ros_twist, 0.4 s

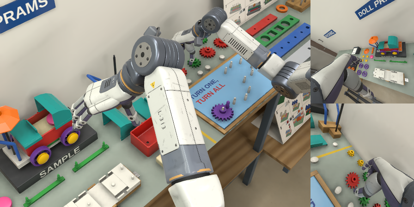R 480 -614 75, 0 1 -100, 95 -32 0, 44, tips 15 6 124, 15 87 126, 6 44 74, -10 40 66, -21 39 59. L 625 -2 419, 0 0 -100, -100 0 0, 96, tips 15 12 123, 21 -106 124, 4 -106 125, -13 -107 122, -28 -104 102. Base. Camera 484 548 1074, 5 -68 -73, -100 -9 1

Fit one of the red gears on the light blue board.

right_twist: {linear: {x: 0.005, y: -0.008, z: -0.054}, angular: {x: 0.00, y: 0.00, z: -0.09}}
right_gripper: {position: 0.044}
right_thumb: {thumb_x: 0.000, thumb_y: 0.000, thumb_z: 0.000}
right_index: {index_x: 0.000, index_y: 0.000, index_z: 0.000}
right_middle: {middle_x: 0.000, middle_y: 0.000, middle_z: 0.000}
right_ring: {ring_x: 0.000, ring_y: 0.000, ring_z: 0.000}
right_little: {little_x: 0.000, little_y: 0.000, little_z: 0.000}
left_twist: {linear: {x: 0.000, y: 0.000, z: 0.000}, angular: {x: 0.00, y: 0.00, z: 0.00}}
left_gripper: {position: 0.096}
left_thumb: {thumb_x: 0.000, thumb_y: 0.000, thumb_z: 0.000}
left_index: {index_x: 0.000, index_y: 0.000, index_z: 0.000}
left_middle: {middle_x: 0.000, middle_y: 0.000, middle_z: 0.000}
left_ring: {ring_x: 0.000, ring_y: 0.000, ring_z: 0.000}
left_little: {little_x: 0.000, little_y: 0.000, little_z: 0.000}
cmd_vel: {linear: {x: 0.000, y: 0.000}, angular: {z: 0.000}}
